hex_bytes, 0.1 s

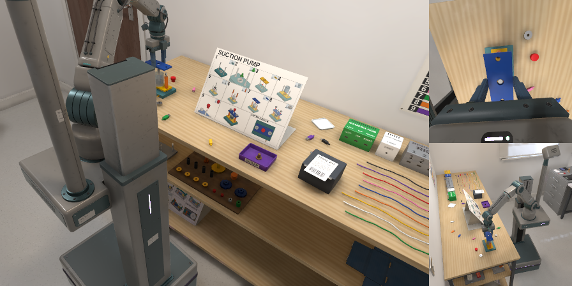R -222 602 1351, 0 100 -1, 59 1 81, 53. Base. Camera 751, 4 62 79, 100 -7 0

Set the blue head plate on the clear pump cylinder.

7FC8008178008008009BB800800800
